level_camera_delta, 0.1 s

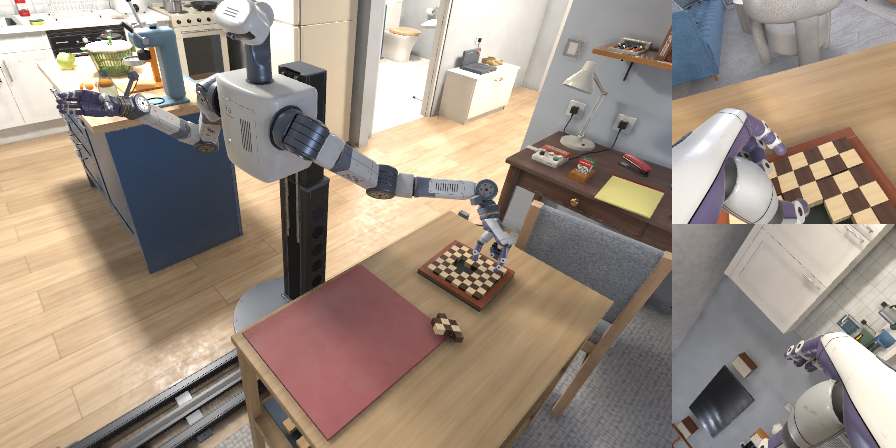R -675 420 1079, 30 -15 -94, -90 -37 -23, 96, tips 15 -12 123, 21 106 124, 4 106 125, -13 107 122, -28 104 102. L 500 801 905, -30 90 -32, -71 1 70, 34, tips 15 -13 125, 15 -81 126, 6 -43 74, -10 -40 66, -21 -39 60. Base. Camera 883, 3 60 80, 100 -5 0

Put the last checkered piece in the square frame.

R500500500 L491493491499494502520t500514500i500486500m500500500r500500500l500500500 B500500500
